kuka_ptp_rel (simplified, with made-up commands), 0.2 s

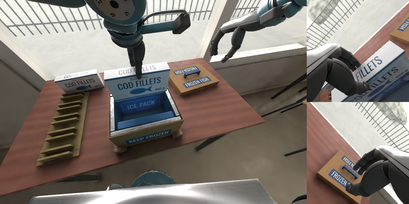R joints 124 64 -90 111 88 -73 31, 533 -272 258, 0 1 -100, 95 31 0, 37, tips 15 21 125, 22 73 126, 4 72 126. L joints 138 17 -97 113 87 -90 105, 462 28 260, 0 0 -100, -98 -19 0, 37, tips 14 -20 124, 20 -71 125, 3 -72 125. Torso joints 214. Base. Head -4 53. Camera 183 -5 459, 60 -4 -80, -6 -100 0

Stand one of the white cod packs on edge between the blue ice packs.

R: PTP_REL {A1 0.14, A2 -0.11, A3 0.08, A4 -0.22, A5 0.14, A6 -0.14, A7 -0.12}
L: PTP_REL {A1 1.07, A2 -0.49, A3 0.90, A4 3.88, A5 1.25, A6 -1.01, A7 4.60}
L: GRIP(21.9)
SET_torso({t1 -1.4})
